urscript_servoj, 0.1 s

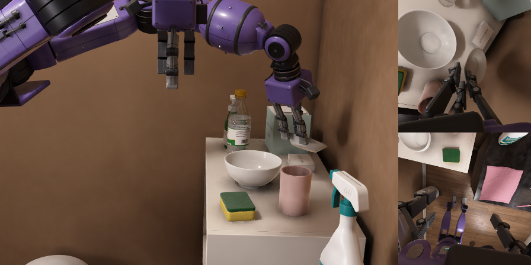R joints 151 62 -83 100 -58 99 -108, 517 -33 1152, 0 0 -100, 0 -100 0, 128. L joints 140 52 -118 59 105 -72 168, 811 229 971, 24 25 -94, 64 69 34, 9. Torso joints 342. Camera 569 -1107 1381, 0 96 -30, 100 1 2
servoj([2.6339, 1.0834, -1.4514, 1.7414, -1.0169, 1.7204, -1.8831]) # right
rq_move(0) # right
servoj([2.4438, 0.9022, -2.0546, 1.0259, 1.8331, -1.2575, 2.9408]) # left
rq_move(238) # left
set_torso([0.342])

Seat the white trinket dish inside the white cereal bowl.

servoj([2.6465, 1.0829, -1.4468, 1.7336, -1.0121, 1.7321, -1.8830]) # right
servoj([2.5513, 1.0376, -2.1257, 1.3158, 1.7749, -1.1647, 2.9359]) # left
rq_move(255) # left
set_torso([0.336])
